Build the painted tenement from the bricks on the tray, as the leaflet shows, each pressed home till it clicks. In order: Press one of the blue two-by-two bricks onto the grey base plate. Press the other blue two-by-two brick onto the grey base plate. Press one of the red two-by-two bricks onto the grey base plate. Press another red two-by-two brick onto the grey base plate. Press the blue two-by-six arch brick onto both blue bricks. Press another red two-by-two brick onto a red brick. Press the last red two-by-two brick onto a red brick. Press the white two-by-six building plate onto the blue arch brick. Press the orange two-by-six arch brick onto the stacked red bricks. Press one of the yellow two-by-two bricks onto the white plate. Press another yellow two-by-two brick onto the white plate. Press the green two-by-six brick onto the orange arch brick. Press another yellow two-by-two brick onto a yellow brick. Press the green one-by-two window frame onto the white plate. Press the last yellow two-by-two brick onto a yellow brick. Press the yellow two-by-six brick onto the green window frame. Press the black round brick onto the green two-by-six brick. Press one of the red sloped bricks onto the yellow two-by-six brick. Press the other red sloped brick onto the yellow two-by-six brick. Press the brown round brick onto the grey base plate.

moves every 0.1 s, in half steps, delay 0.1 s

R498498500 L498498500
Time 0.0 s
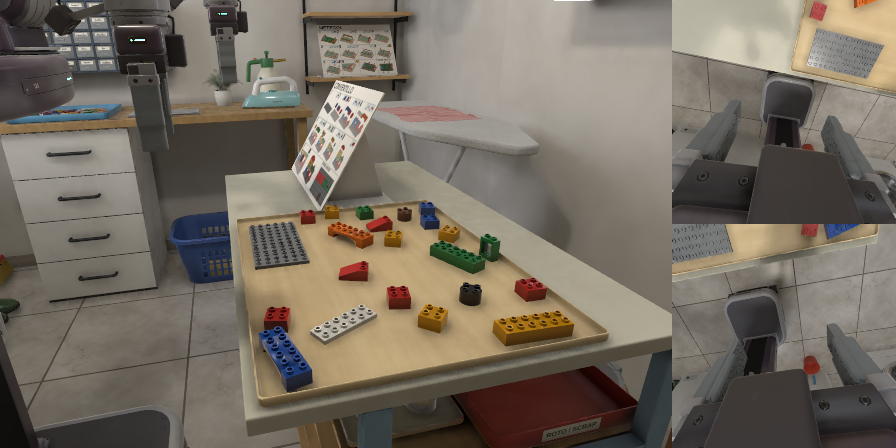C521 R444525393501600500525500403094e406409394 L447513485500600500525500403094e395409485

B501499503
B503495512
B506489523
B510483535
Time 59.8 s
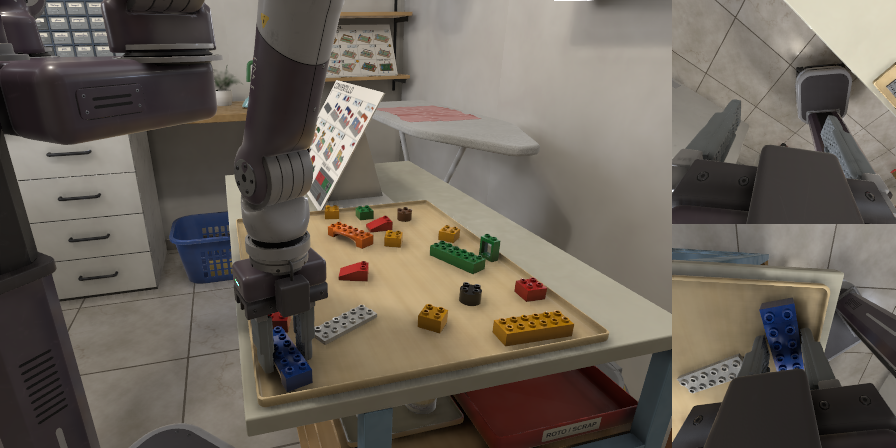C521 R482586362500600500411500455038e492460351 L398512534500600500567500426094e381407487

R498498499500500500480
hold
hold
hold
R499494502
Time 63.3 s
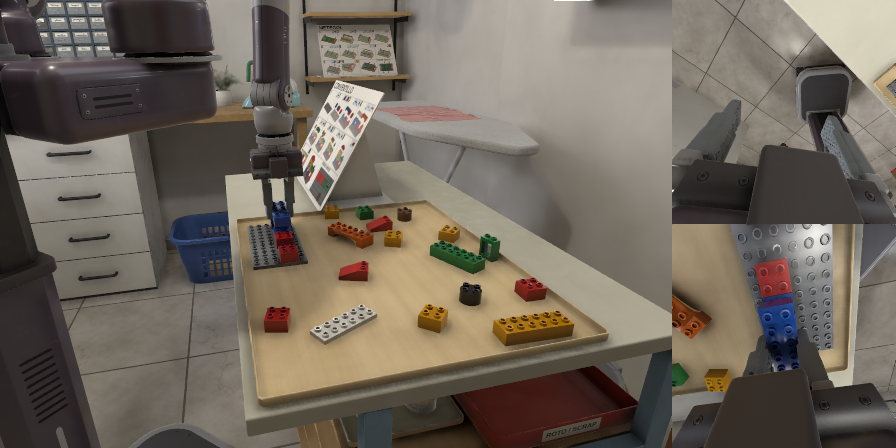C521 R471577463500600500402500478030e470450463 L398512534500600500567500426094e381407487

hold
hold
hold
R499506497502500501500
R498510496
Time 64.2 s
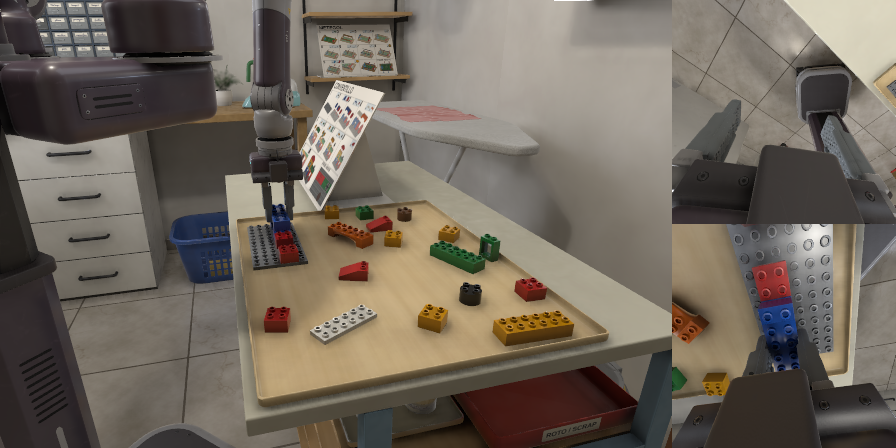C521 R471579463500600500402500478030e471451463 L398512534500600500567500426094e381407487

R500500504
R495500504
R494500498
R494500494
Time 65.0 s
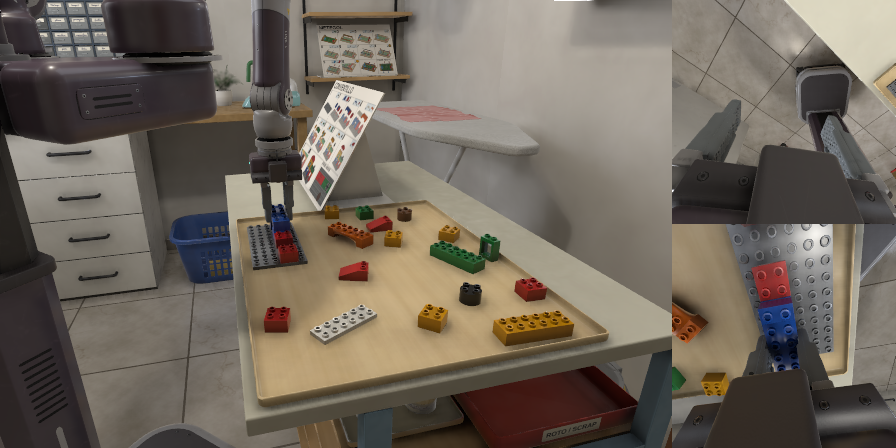C521 R470579463500600501402500478030e471452463 L398512534500600500567500426094e381407487

R500516500
R500514500
R500514500
hold
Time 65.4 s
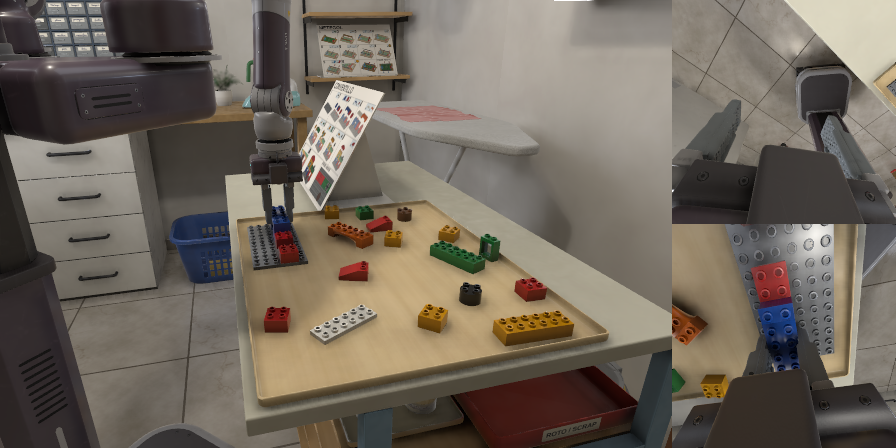C521 R470580463500600500402500478030e471452463 L398512534500600500567500426094e381407487

R500506500
R500500500500500500510
R500498500500500500508
hold
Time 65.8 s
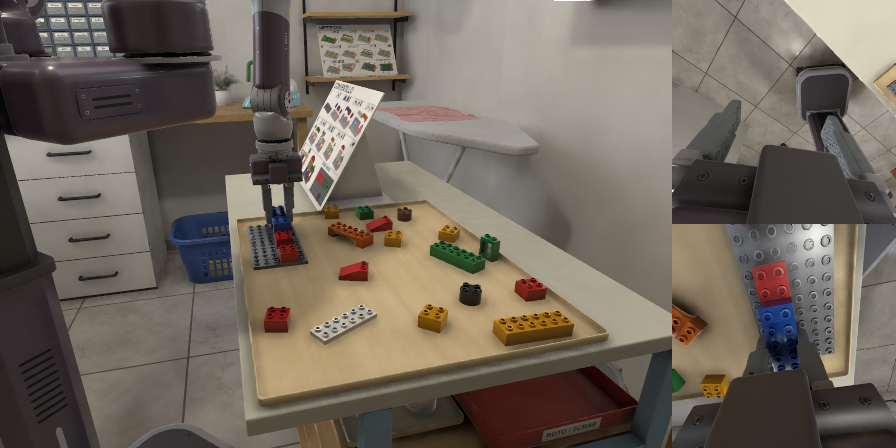C521 R470580463500600500402500478032e470452463 L398513534500600500567500426094e381408487

hold
hold
hold
hold
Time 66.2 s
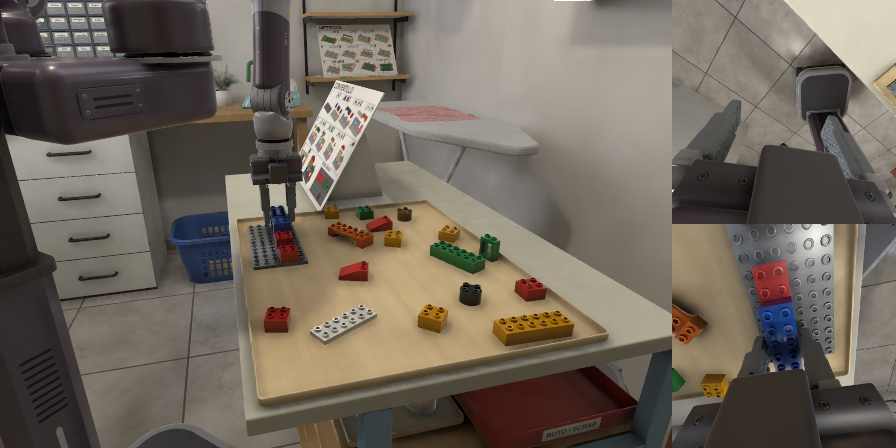C521 R470579463500600500402500478038e470452463 L398512534500600500567500426094e381407487

R500470496500502500500
R503444488500504500503
R511436457500506500500
R519446422500508500500
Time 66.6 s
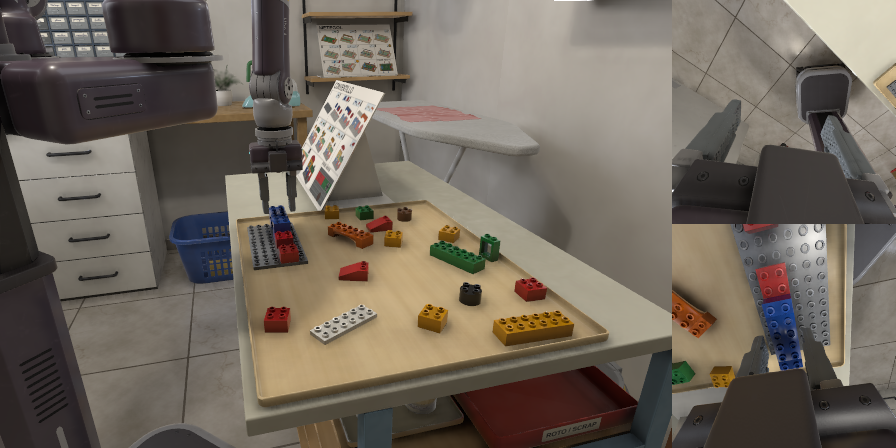C521 R471572461500600500402500480041e470447461 L398512534500600500567500426094e381407487

R525468400500508500500
R529490391500508500500
R530504389500510500500
R529508386498510499500
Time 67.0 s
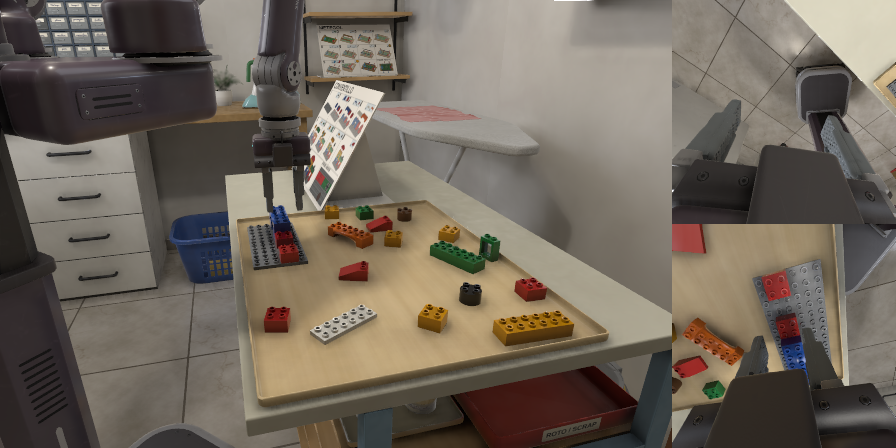C521 R477567441499600501401500486041e480440450 L398512534500600500567500426094e381407487

R527510387498508499500
R525510388498508499500
R522510386498510499500
R518508386498510499500
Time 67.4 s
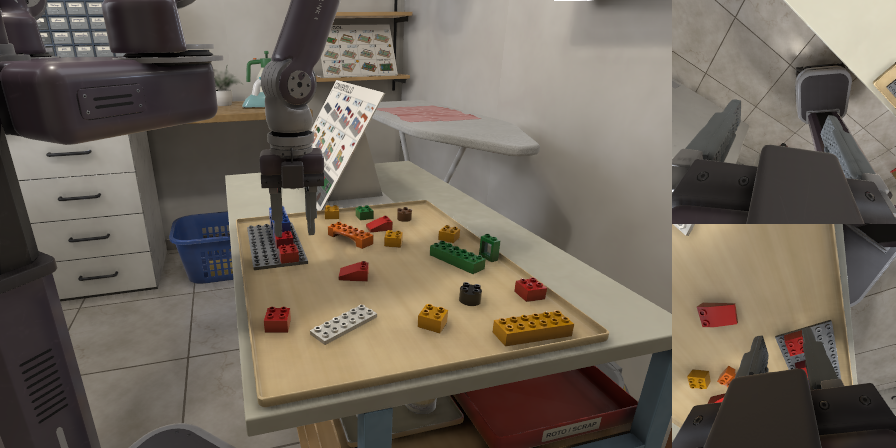C521 R484569415499600501400500493041e503445421 L398512534500600500567500426094e381407487

R502510385498508499500
R486510387498508499500
R471514396497510498500
R464522407496510500500
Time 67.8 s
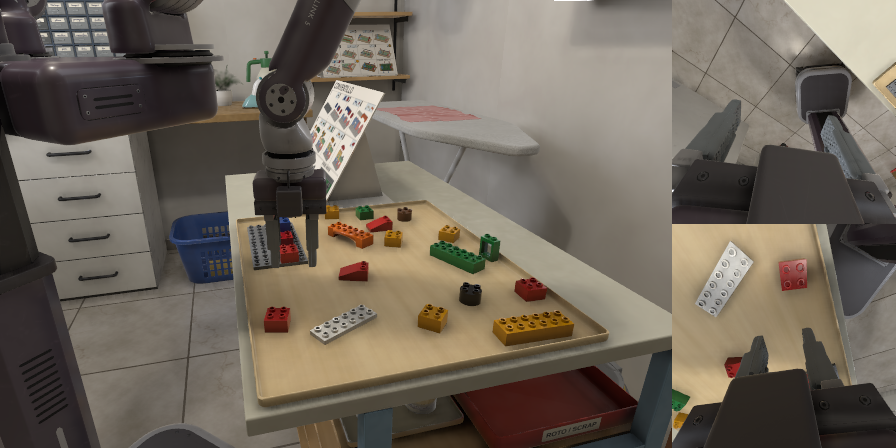C521 R482572391500600502400500499041e505449384 L398512534500600500567500426094e381408487

R472532435497508501500
R483536463497508501500
R491524485
R496508495
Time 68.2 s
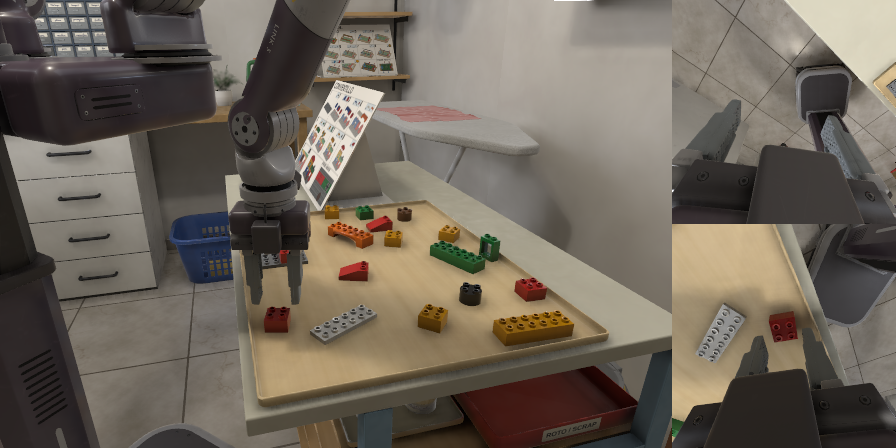C521 R478578382500600501400500504041e501455369 L398512534500600500567500426094e381408487

hold
R497500501500502500500
hold
R498498499500500500500
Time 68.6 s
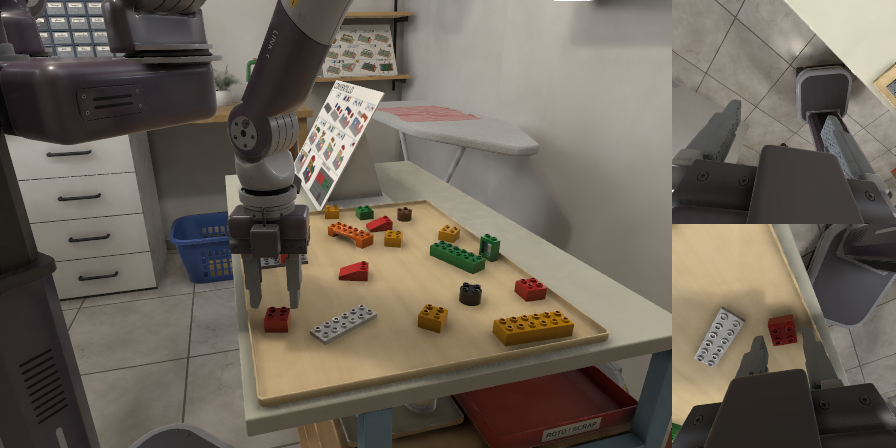C521 R478579382500600500400500505041e501457368 L398512534500600500567500426094e381407487

hold
hold
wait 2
R499500502
hold
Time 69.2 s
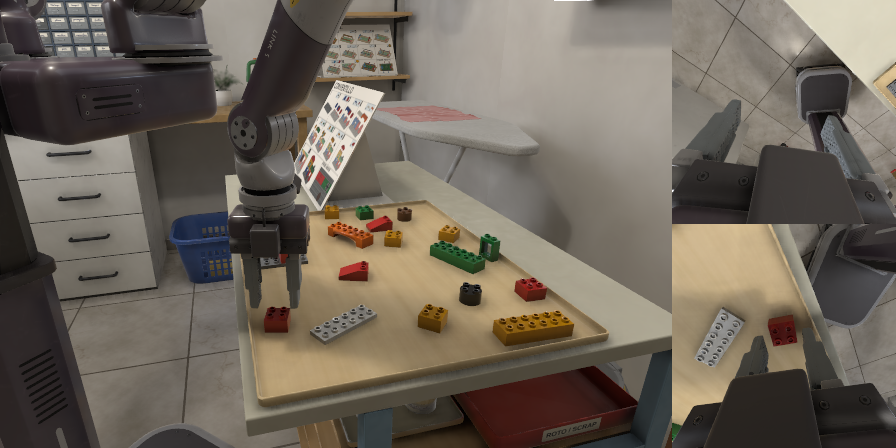C521 R478579382500600500400500505041e501457368 L398512534500600500567500426094e381407487

hold
hold
R499506497500500500497
R502514494
R500524496
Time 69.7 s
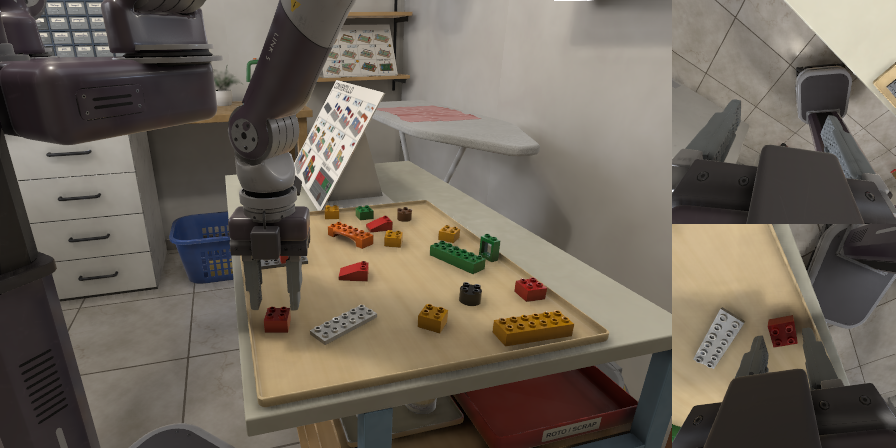C521 R478580381500600500400500505038e501458368 L398512534500600500567500426094e381407487

R499530497
R498526499
R500516500
R499508502
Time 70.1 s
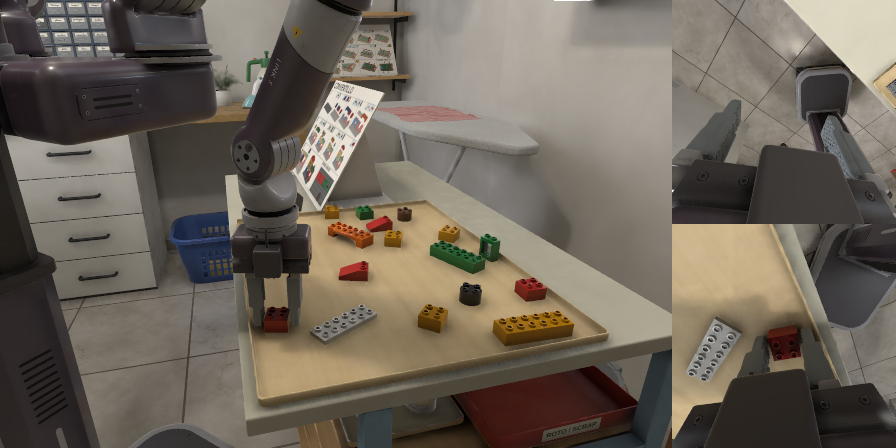C521 R478585381500600500400500505038e501463367 L398512534500600500567500426094e381407487

hold
hold
R498498499500498500480
hold
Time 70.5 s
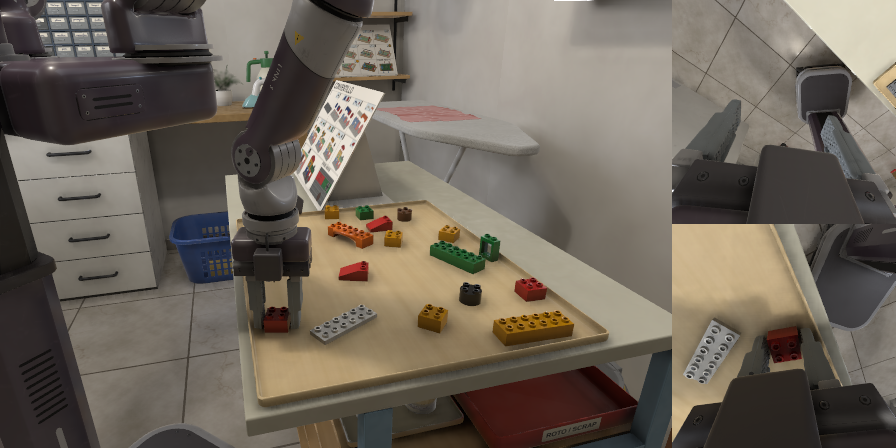C521 R478586381500600500400500504034e502465367 L398512534500600500567500426094e381407487

hold
hold
R499494502
R501476506
R505458515
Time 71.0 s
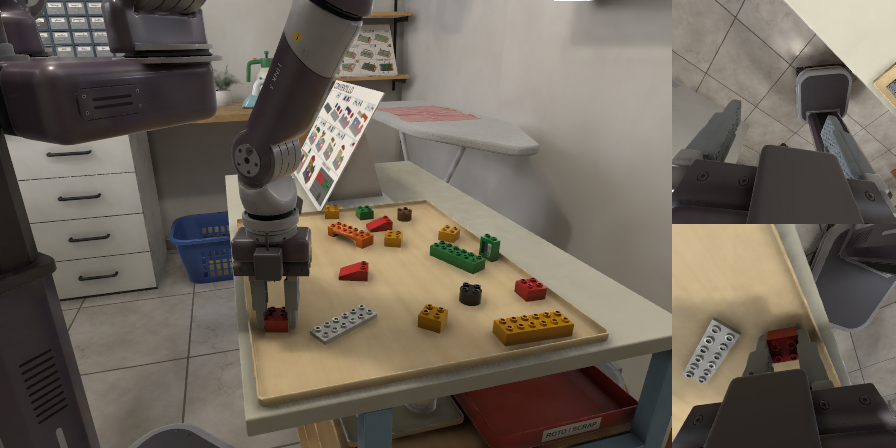C521 R478585382500600500400500504031e502462368 L398512534500600500567500426094e381407487

R516456543500496500500
R526464571500492500500
R526474590500488500500
R516482598503488499500
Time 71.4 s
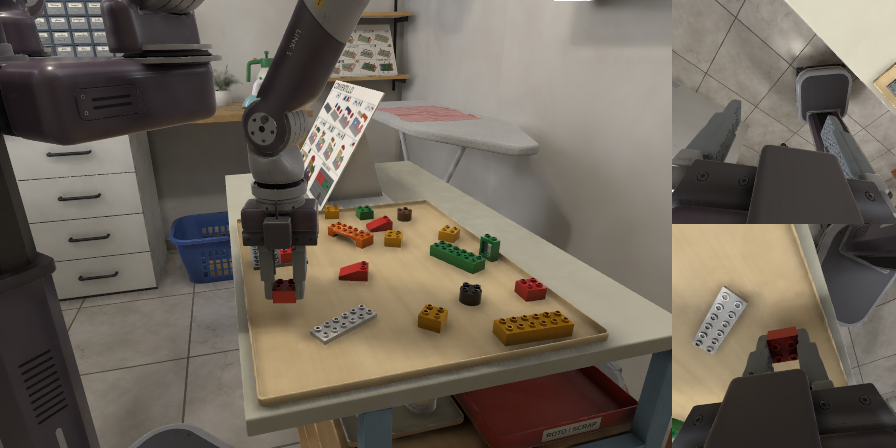C521 R483577392500600499400500500031e508454392 L398512534500600500567500426094e381407487

R502486598503488499500
R492488599503490499500
R483488598503490499500
R476488598503488499500
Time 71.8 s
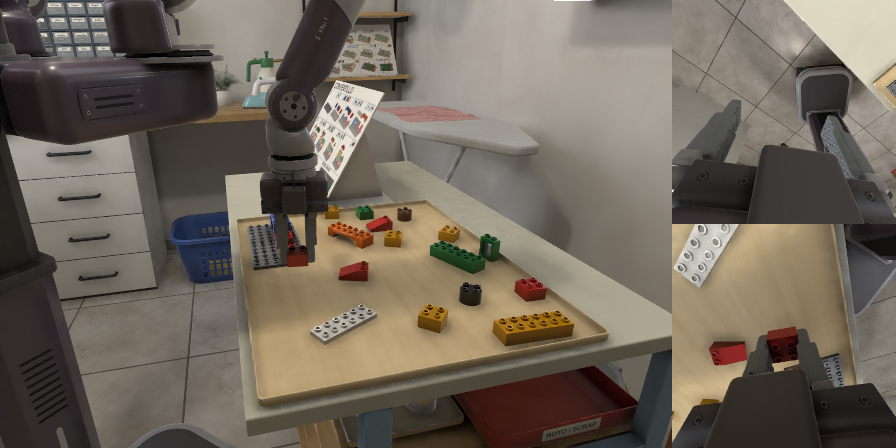C521 R483574413500600499400500493031e503451426 L398512534500600500567500426094e381407487

R472486596502488501500
R471488595502490501500
R473490592502490501500
R475494584502488501500
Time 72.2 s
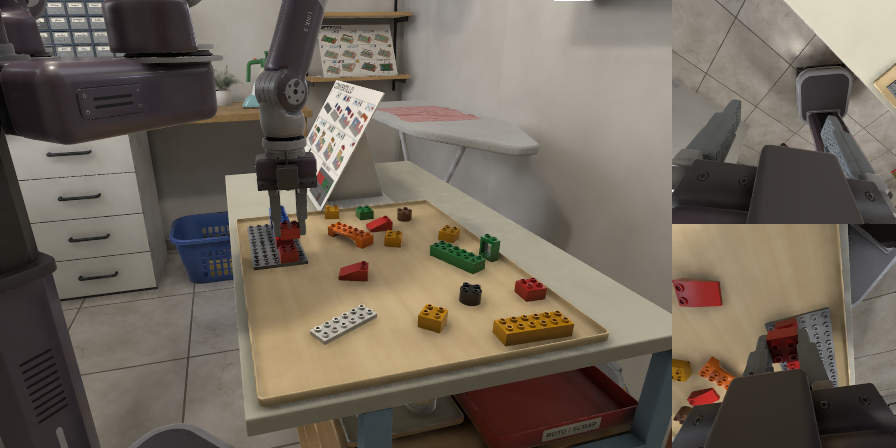C521 R479572431501600499401501486031e490447444 L398512534500600500567500426094e381407487

R480502565502490501500
R486508545502494501500
R492506524502496501500
hold
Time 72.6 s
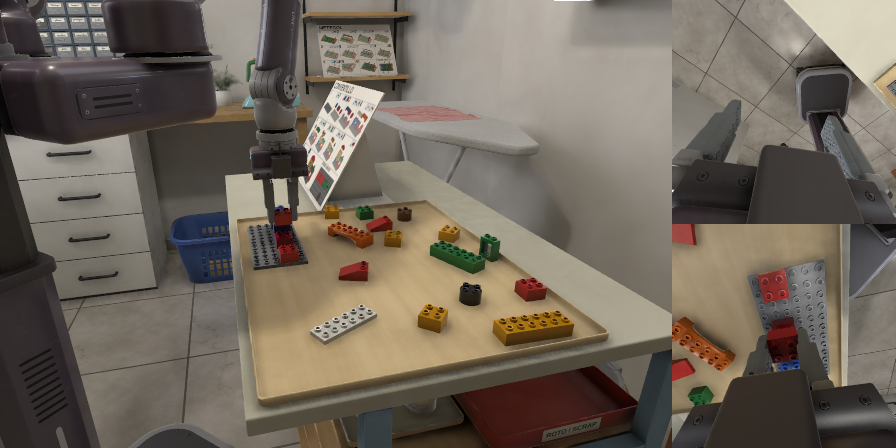C521 R474572446500600500402500479031e478446454 L398512534500600500567500426094e381407487

hold
hold
hold
hold
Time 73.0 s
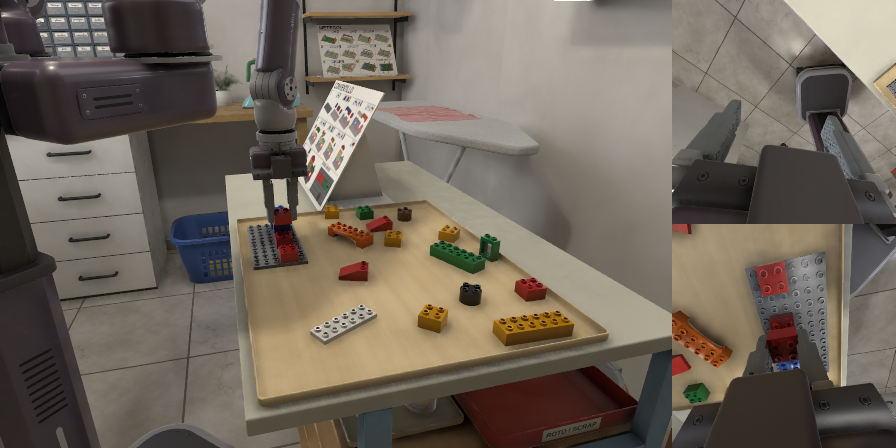C521 R474573447500600500402500478031e478446454 L398512534500600500567500426094e381407487

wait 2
R502518497
R502536497
R500532500503500499500
R499516502
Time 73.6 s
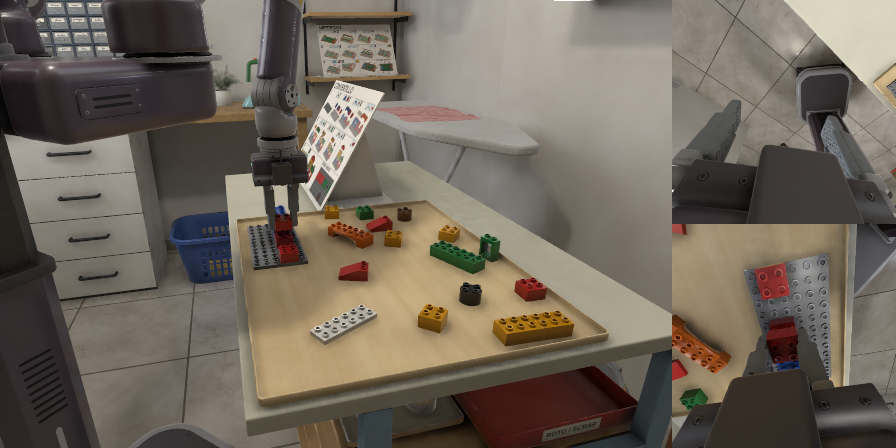C521 R474578447500600500402500478031e479452456 L398512534500600500567500426094e381407487

R499504497
hold
R501500498
R503500502
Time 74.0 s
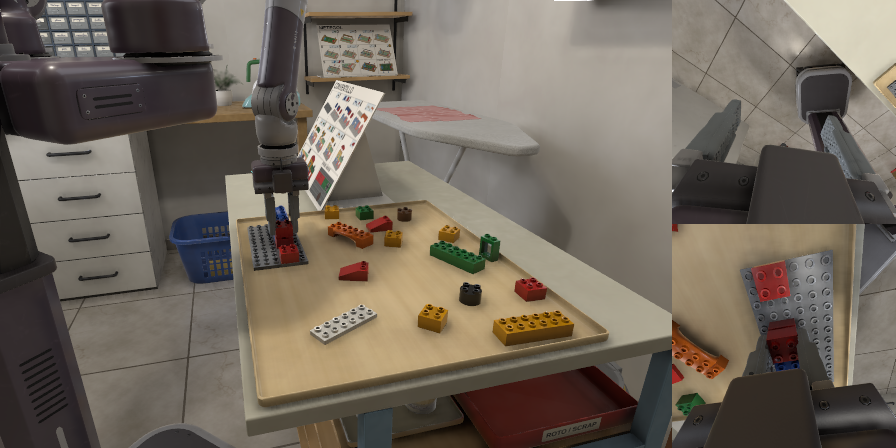C521 R474579447500600501402500478031e479453455 L398512534500600500567500426094e381407487

R501500503
R496500502
R494500498
R494500494
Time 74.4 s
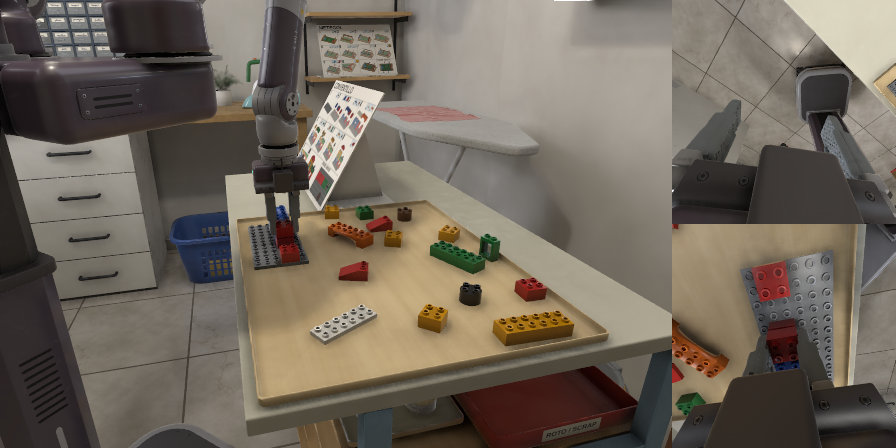C521 R474579447500600501402501478031e479452456 L398512534500600500567500426094e381407487

R500500493
R503502495
R504506498
R502512501
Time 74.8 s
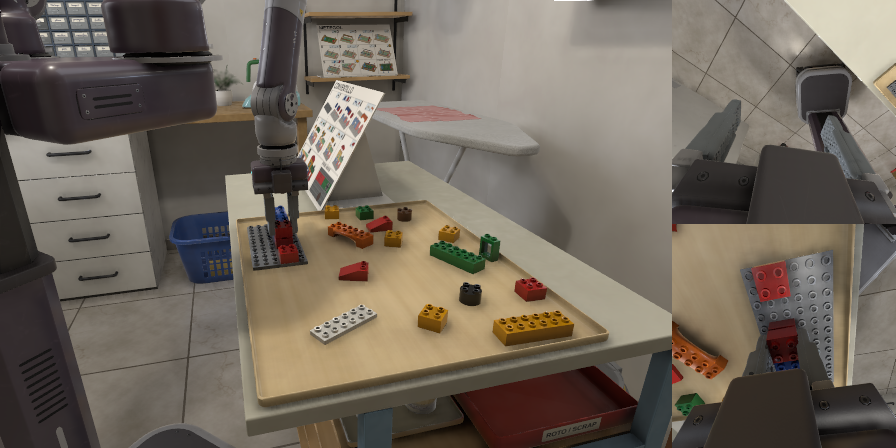C521 R474579447500600501402500478031e480453456 L398512534500600500567500426094e381407487

R499516502
R499514502
R500506500
R500500500500500500510
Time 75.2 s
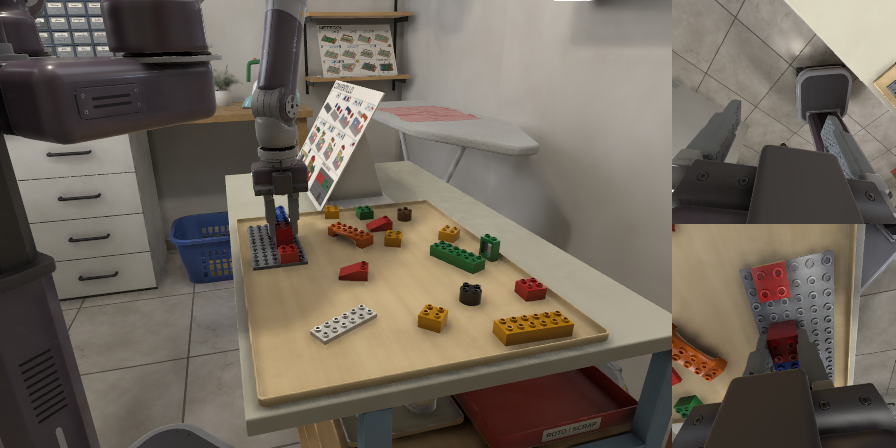C521 R474580447500600501402500478031e479453456 L398512534500600500567500426094e381408487

R500498500500500500508
hold
hold
hold
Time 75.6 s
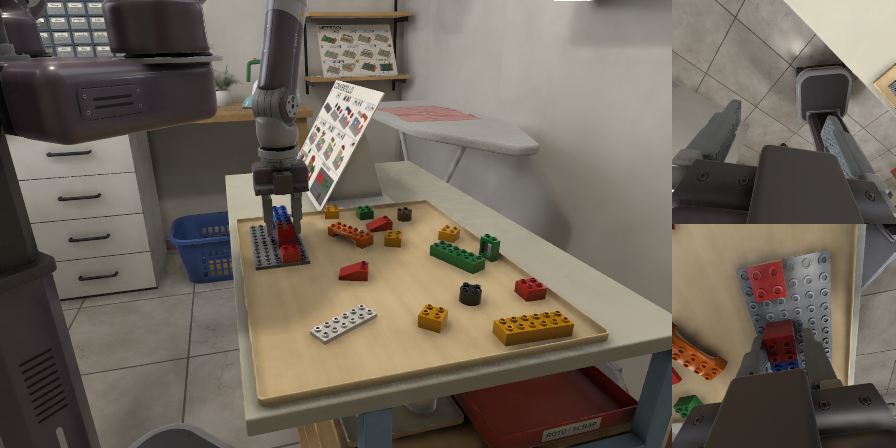C521 R474580447500600501402500478041e479453456 L398512534500600500567500426094e381407487

hold
hold
hold
hold
R500472500500492500500
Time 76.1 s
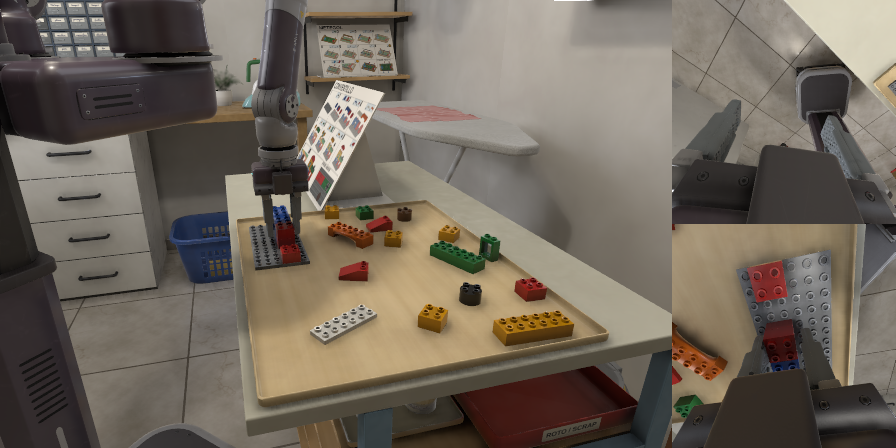C521 R474580447500600501402500478039e479453456 L398512534500600500567500426094e381407487

R502444497500486500500
R516426489500476500500
R528424485500470500500
R523448486500478500500e518448476 Le500502500
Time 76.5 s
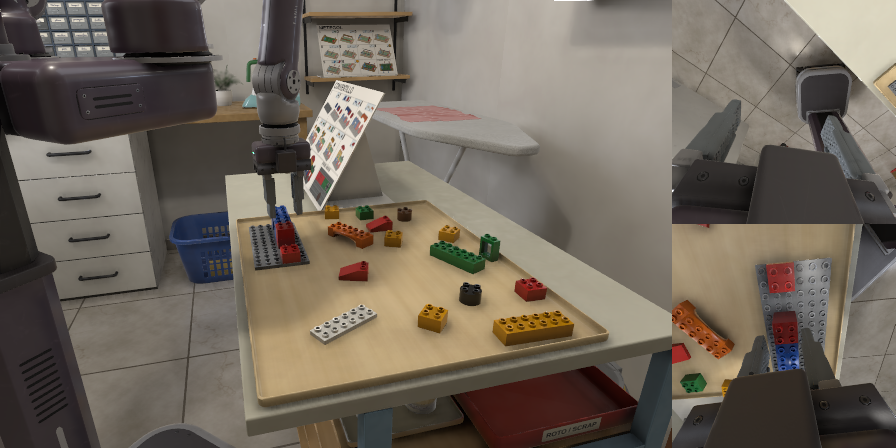C521 R477566446500600501407501463039e480439449 L398512534500600500567500426094e381407487

hold
R507498497500496500507
R534496484500486500500
R570490464500474500500
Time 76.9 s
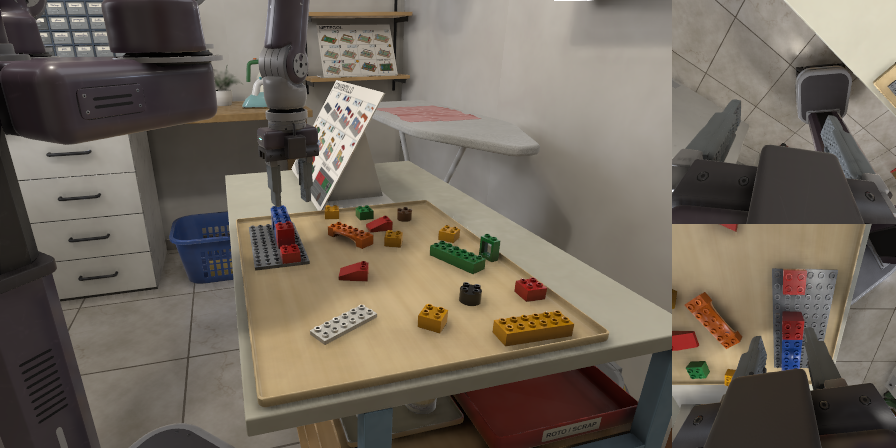C521 R480563444500600501409500458046e482437449 L398513534500600500567500426094e381408487

R592496452500466500500
R596506449500464500500
R593512450498462499500
R594514453498462499500
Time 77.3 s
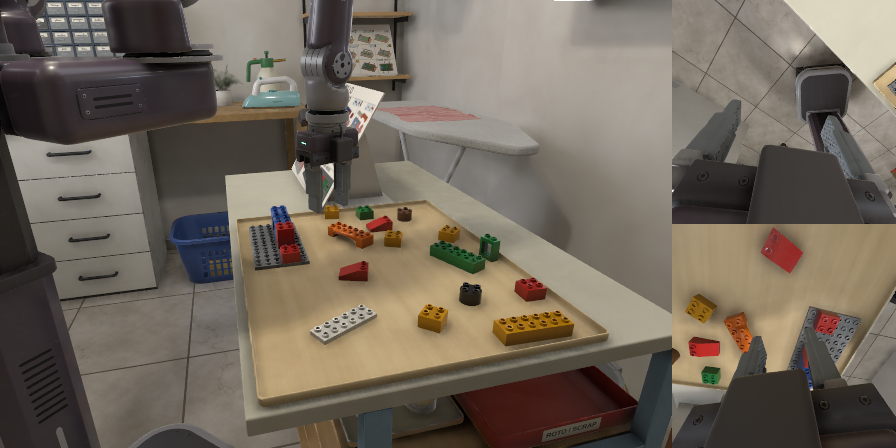C521 R499564435499600501422500437046e496436435 L398512534500600500567500426094e381408487

R594514455498464499500
R593514454498464499500
R575508464501472498500
R553502476501482498500
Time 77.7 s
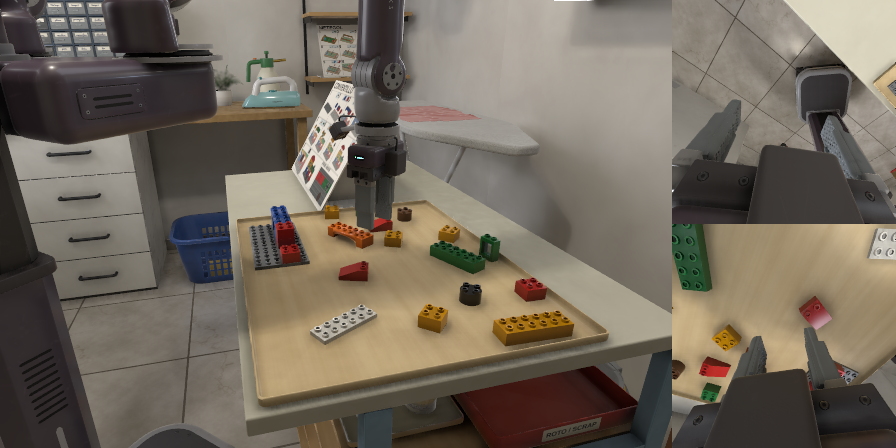C521 R519568424500600500443500418046e511441422 L398512534500600500567500426094e381408487

R538500484500488500500
R535500486500488500500
R530502486501488498500
R531502484501488498500
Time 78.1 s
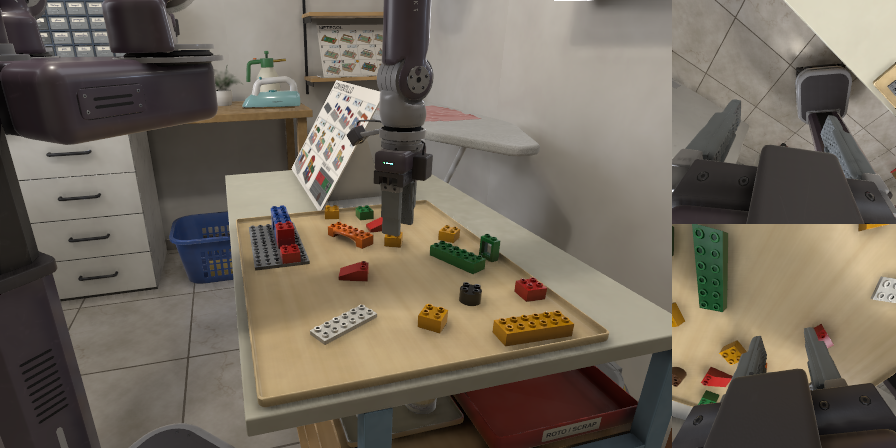C521 R526568421500600500451500413046e516442418 L398512534500600500567500426094e381408487

R547506478502482501500e505504489 Le501494506
R572510465502474501500
R588514454503466499500
R593516450500462500500
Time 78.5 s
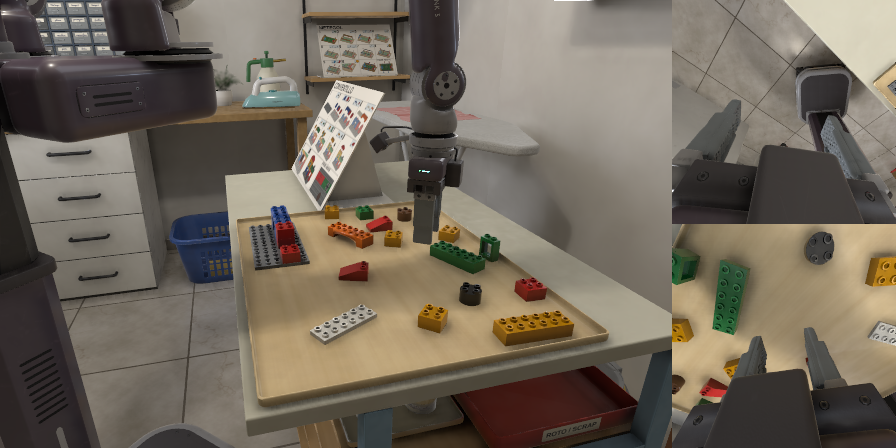C521 R538570415499600500464500407046e518445413 L398512534500600500567500426094e381407488

R592514452498464499500
R595514451499464497500
R591514453499462497500
R584516456499462497500
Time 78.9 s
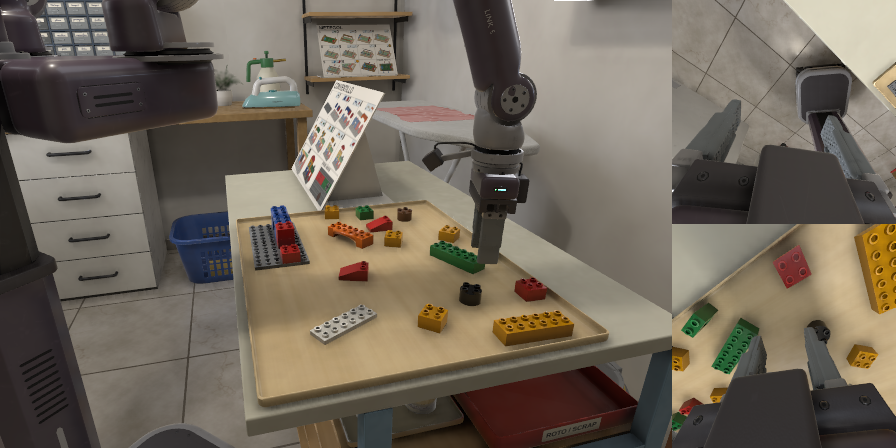C521 R558574405499600501490501401046e524454404 L399512534500600500567500426094e381407488

R571518462499464497500
R551520471499464497500
R530516483498472499500
hold
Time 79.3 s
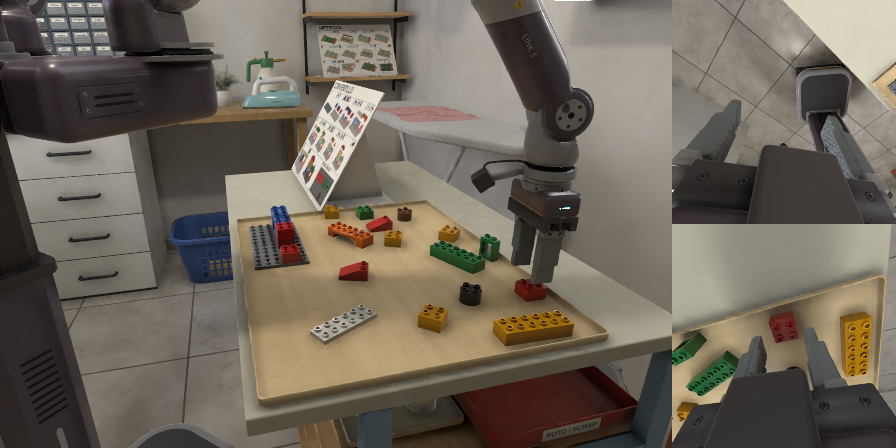C521 R572578398499600500518501402046e527468398 L399512534500600500567500426094e381407488

hold
hold
hold
R498498499
R498500499
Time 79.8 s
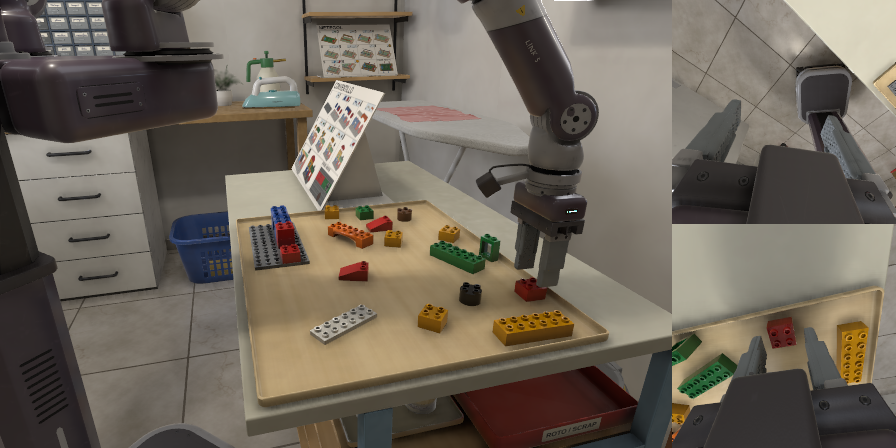C521 R572579398500600500519500402046e527468399 L398512534500600500567500426094e381407488

R496506502501498498500
R497512505
R496522502
R497528501
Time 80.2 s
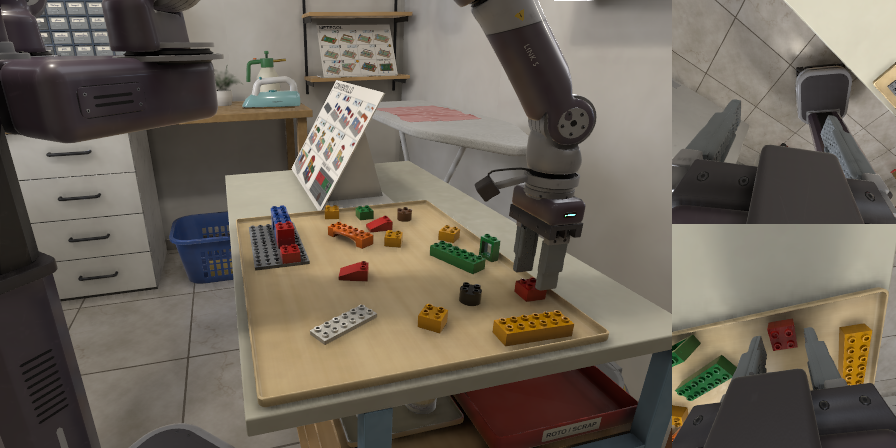C521 R572581398500600500520500402046e527471399 L398512534500600500567500426094e381407488

R498524499
R498514499
R498506499
hold
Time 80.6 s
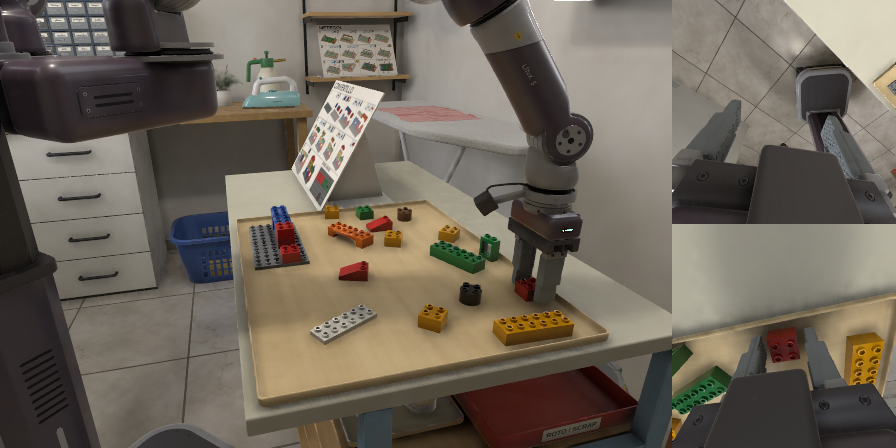C521 R572585398500600500520500402046e527475399 L399512534500600500567500426094e381407488

hold
R497496501500500500473
hold
hold
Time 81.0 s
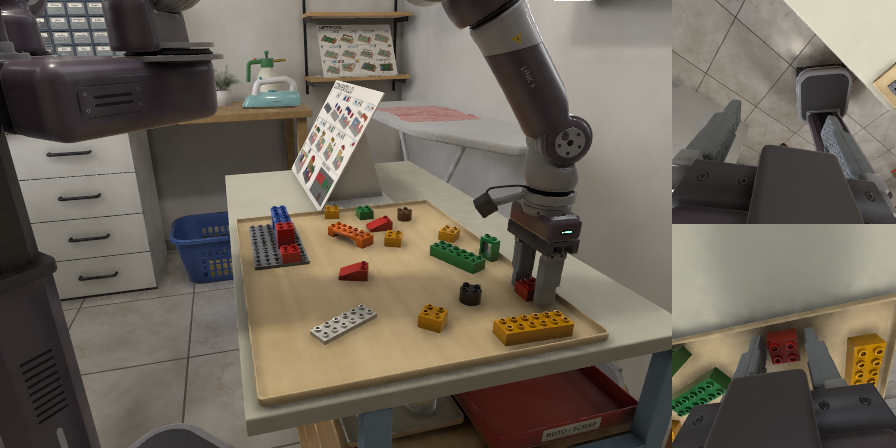C521 R572586398500600500520500402037e527475399 L398512534500600500567500426094e381407488

R497498498
R494494498
R485474505
R469456511
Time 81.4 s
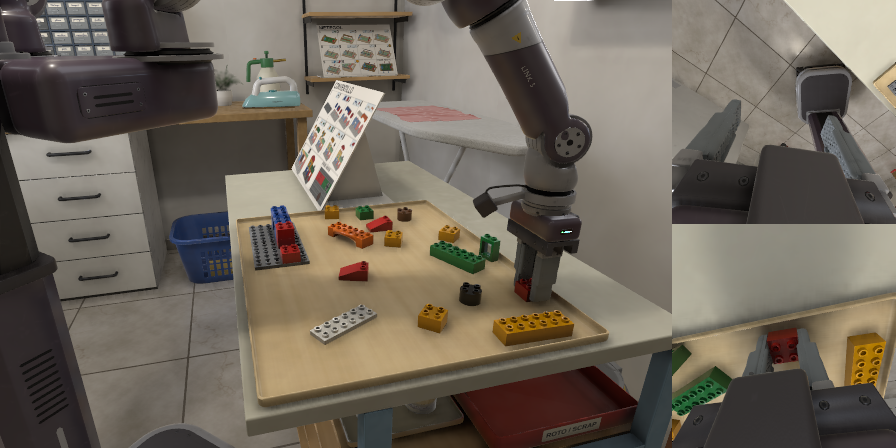C521 R572586398500600500520500402031e527475399 L399512534500600500567500426094e381407488

R438456520
R410468531
R398480535
R393488534
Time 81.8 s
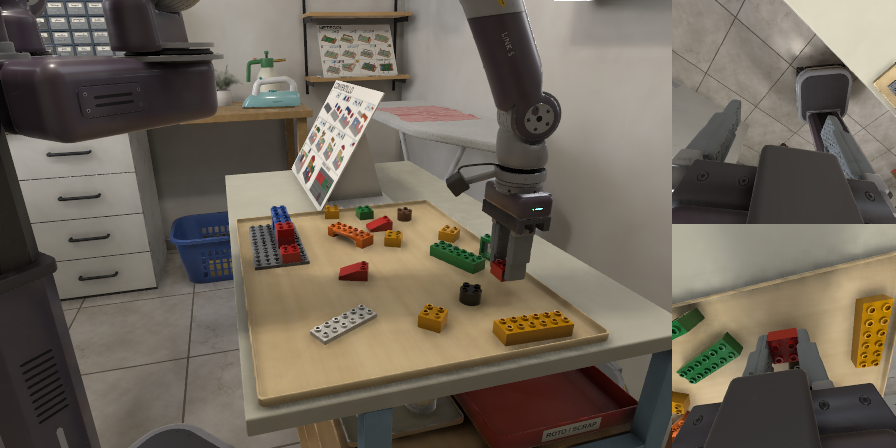C521 R561578402501600500520500402031e525460402 L398512534500600500567500426094e381407488

R392494536499498502500
R392494536
R392494536
R390494535
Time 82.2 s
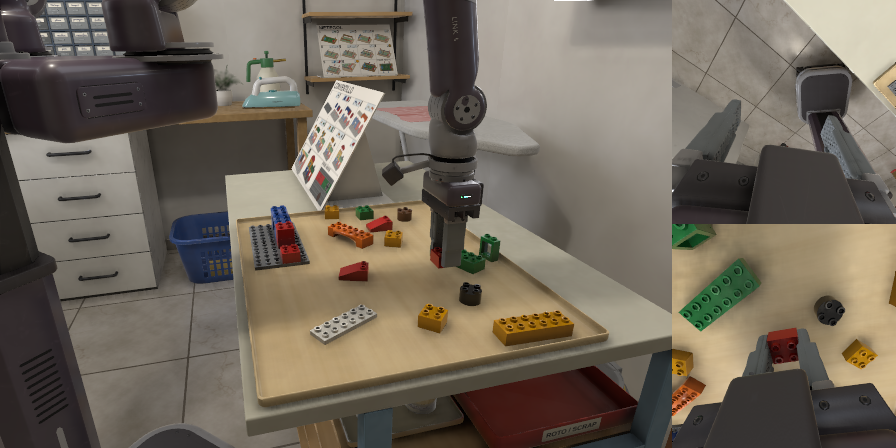C521 R536577411501600499520499402031e520450410 L399512534500600500567500426094e381407488

R390494535502498501500e486488548 Le500502500
R393496534e486494555
R395496535e477500559
R395496535e469504563
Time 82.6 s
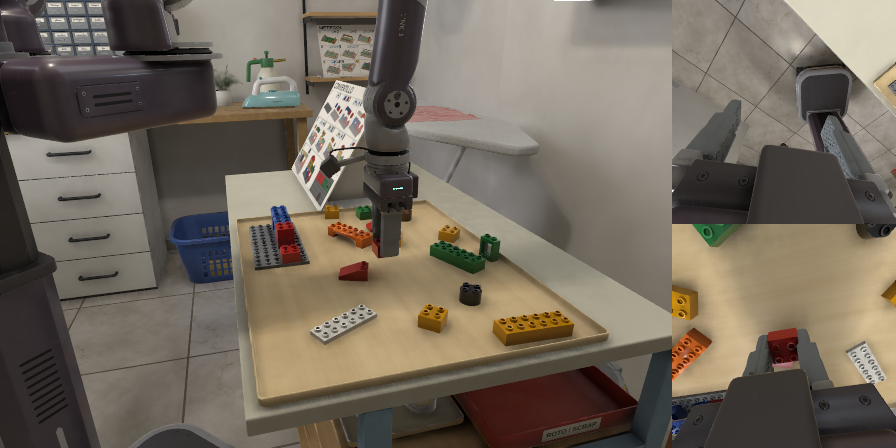C521 R516576418501600500521500402031e517449418 L398512534500600500567500426094e381407487

R393494534e462506575
R395496535e454512584
R399498533502498501500e445518588
R407502531
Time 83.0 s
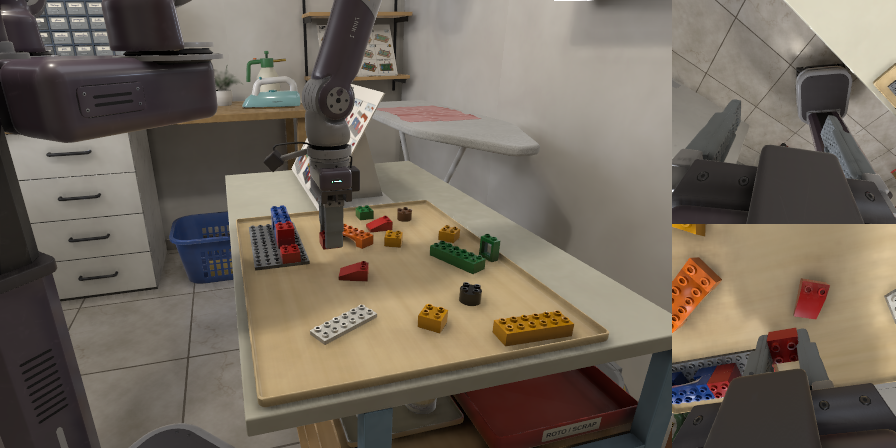C521 R494575426501600500521499402030e509450434 L398512534500600500567500426094e381407487

R426508524
R448512515
R474510507
hold
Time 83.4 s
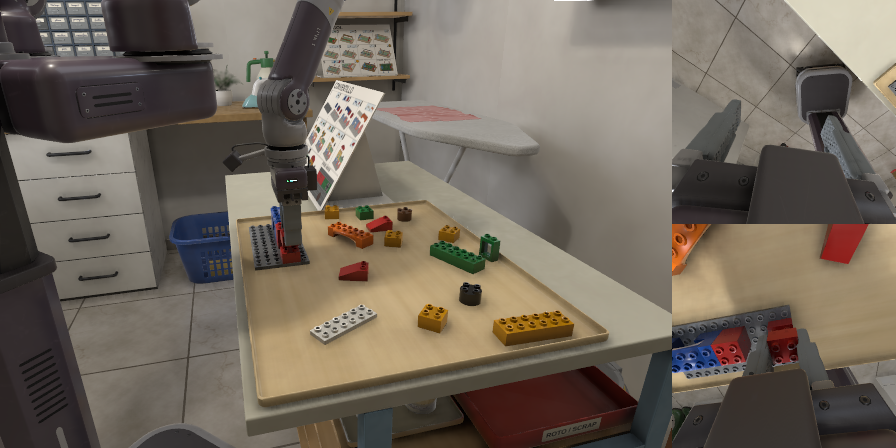C521 R479577431501600500522500402030e497455450 L398512534500600500567500426094e381407487

hold
hold
hold
hold
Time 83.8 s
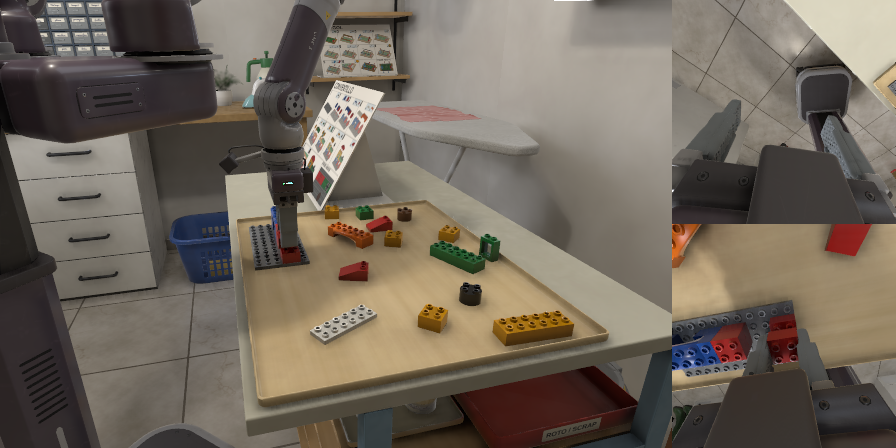C521 R478577431500600500522500402030e497456450 L398512534500600500567500426094e381407487

R499498502
hold
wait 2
R502502497
R507504497
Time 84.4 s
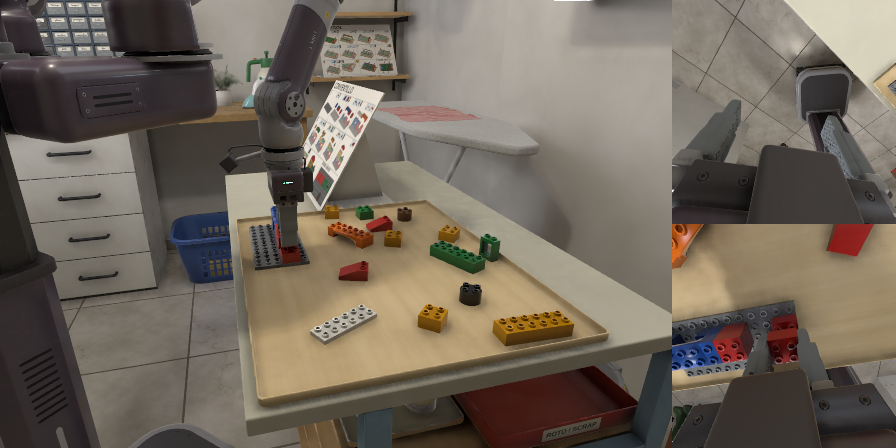C521 R478577432500600500522500402030e497456451 L398512534500600500567500426094e381407487

R505506496
R501508498
R499506497
hold
